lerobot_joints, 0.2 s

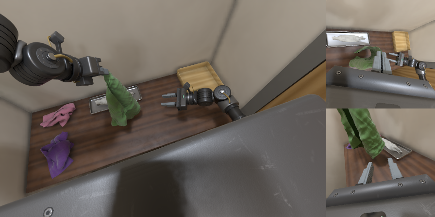R joints 4 22 -3 87 -64 3 10, 473 -158 163, 41 87 -29, 90 -43 0, 40. L joints 107 28 -106 129 -50 -26 -10, 503 57 434, 46 -46 -76, -35 -88 33, 2. Torso joints 943. Base. Camera 110 -22 819, 43 -16 -89, -34 -94 0
{"right_j1.pos": 3.8, "right_j2.pos": 21.7, "right_j3.pos": -2.9, "right_j4.pos": 87.1, "right_j5.pos": -64.5, "right_j6.pos": 2.6, "right_j7.pos": 9.9, "right_grip.pos": 36, "left_j1.pos": 106.5, "left_j2.pos": 28.4, "left_j3.pos": -105.9, "left_j4.pos": 129.1, "left_j5.pos": -49.8, "left_j6.pos": -26.2, "left_j7.pos": -10.1, "left_grip.pos": 2, "t1.pos": 943.1, "forward.pos": 0.0, "left.pos": 0.0, "turn_left.pos": 0.0}

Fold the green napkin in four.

{"right_j1.pos": 3.8, "right_j2.pos": 21.7, "right_j3.pos": -2.9, "right_j4.pos": 87.1, "right_j5.pos": -64.5, "right_j6.pos": 2.6, "right_j7.pos": 9.8, "right_grip.pos": 36, "left_j1.pos": 105.1, "left_j2.pos": 31.8, "left_j3.pos": -103.9, "left_j4.pos": 126.4, "left_j5.pos": -46.8, "left_j6.pos": -16.7, "left_j7.pos": -12.9, "left_grip.pos": 3, "t1.pos": 943.1, "forward.pos": 0.0, "left.pos": 0.0, "turn_left.pos": 0.0}
